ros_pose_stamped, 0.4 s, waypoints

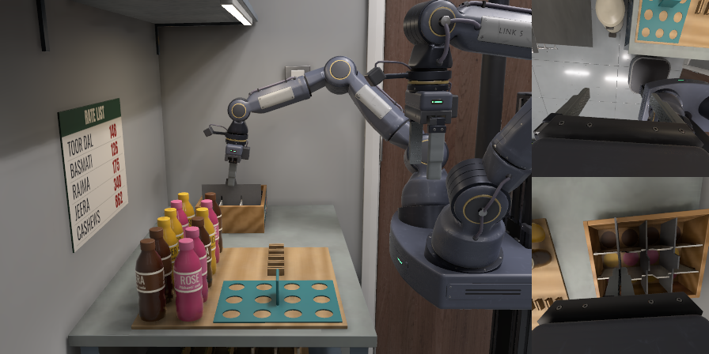R 621 -298 144, 14 1 -99, 1 -100 0, 2. L 218 382 336, 0 0 -100, 0 -100 0, 110. Base. Camera 437 1218 510, 5 -97 -23, -100 -5 -2
right_pose: {position: {x: 0.6209, y: -0.2979, z: 0.1438}, orientation: {x: -0.997, y: -0.006, z: -0.072, w: 0.002}}
right_gripper: {position: 0.0023}
left_pose: {position: {x: 0.2178, y: 0.3816, z: 0.3355}, orientation: {x: 1.000, y: 0.000, z: -0.001, w: 0.000}}
left_gripper: {position: 0.1100}
base: {forward: 0.0000, left: 0.0000, turn_left: 0.000}

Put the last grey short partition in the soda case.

right_pose: {position: {x: 0.6212, y: -0.2986, z: 0.1195}, orientation: {x: -0.997, y: -0.006, z: -0.072, w: 0.002}}
right_gripper: {position: 0.0003}
left_pose: {position: {x: 0.2181, y: 0.3815, z: 0.3355}, orientation: {x: 1.000, y: 0.000, z: 0.000, w: 0.000}}
base: {forward: 0.0000, left: -0.0002, turn_left: 0.000}
